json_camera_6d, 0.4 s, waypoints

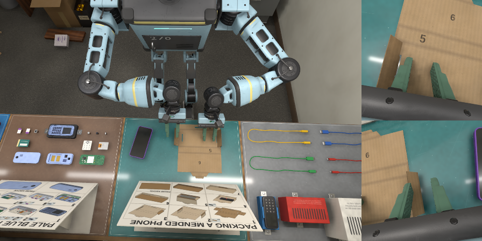R -37 60 921, -1 85 53, -100 -2 1, 31. L 130 81 955, -1 84 54, -100 -2 1, 32. Base. Camera 932, 0 -38 -93
{"right": {"position": [-0.037, 0.060, 0.921], "rotation": [-0.016, 0.534, -0.845, -1.000, -0.021, 0.005], "gripper": 0.031}, "left": {"position": [0.130, 0.081, 0.955], "rotation": [-0.017, 0.539, -0.842, -1.000, -0.022, 0.007], "gripper": 0.032}, "base": [0.000, 0.000, 0.000]}

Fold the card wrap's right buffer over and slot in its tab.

{"right": {"position": [-0.017, 0.065, 0.928], "rotation": [-0.012, 0.542, -0.840, -1.000, -0.020, 0.002], "gripper": 0.031}, "left": {"position": [0.130, 0.083, 0.961], "rotation": [-0.013, 0.547, -0.837, -1.000, -0.020, 0.003], "gripper": 0.032}, "base": [0.000, 0.000, 0.000]}
